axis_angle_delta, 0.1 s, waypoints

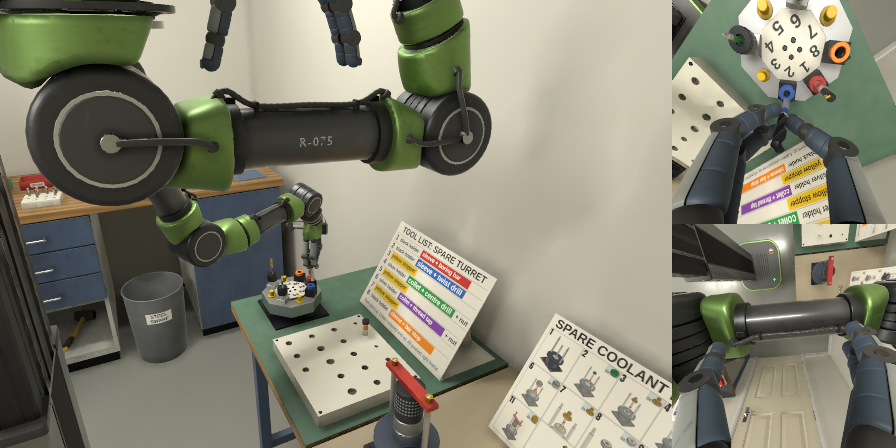R 257 -222 1616, 0 0 -100, 100 0 0, 126, tips 0 -75 146, 12 74 147, -12 74 147. L 570 450 980, -5 -4 -100, 70 71 -6, 0, tips 0 9 144, 12 -11 147, -12 -5 145. Base. Camera 85 -691 1639, 41 83 -39, 90 -44 0

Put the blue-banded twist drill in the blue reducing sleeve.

right position: 0.0 0.0 0.0
left position: -0.2 0.5 -1.0; rotation: 0.76 0.65 -0.07 0.2; gripper: 0.1; thumb: 0.0 -0.4 -0.2; index: 0.0 0.5 -0.2; middle: 0.0 0.0 0.0
base: 0.0 0.0 0.1
